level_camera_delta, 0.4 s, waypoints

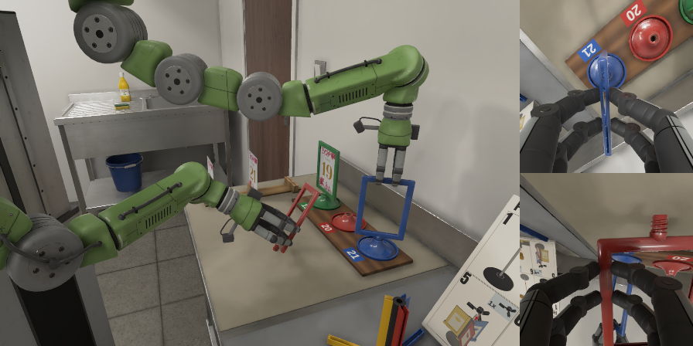R 62 433 645, 86 52 -3, -10 22 97, 8, tips 18 -13 146, 18 11 146, -18 12 146, -18 -12 146. L 299 327 709, -1 100 -1, 35 1 94, 3, tips 19 7 147, 18 -12 146, -18 -9 146, -18 10 146. Base. Camera 541, -1 40 92, 100 2 0

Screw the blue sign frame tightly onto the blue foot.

R559473429508518448492t500521489i500470482m500470483r500530483 L500504500500603499497t500477487i500533481m500529482r500469483 B500500500
